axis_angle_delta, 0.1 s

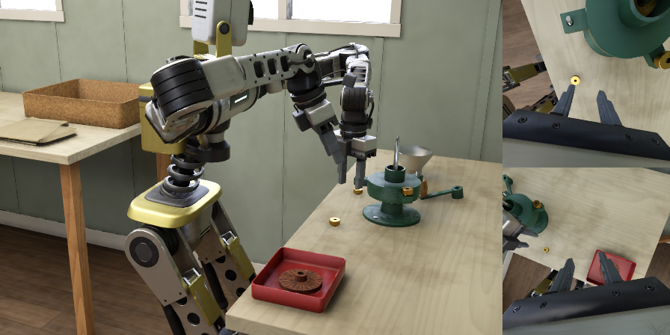R 379 -141 1064, 36 21 -91, 50 -86 0, 46. L 371 90 922, 1 0 -100, 90 -44 1, 42. Base. Camera 637 -1287 1425, -34 88 -32, 93 36 0

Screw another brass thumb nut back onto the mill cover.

right position: 0.0 0.0 0.0
left position: -2.4 -0.4 -3.0; rotation: -0.01 0.03 1.00 19.1
base: 0.0 0.0 0.0
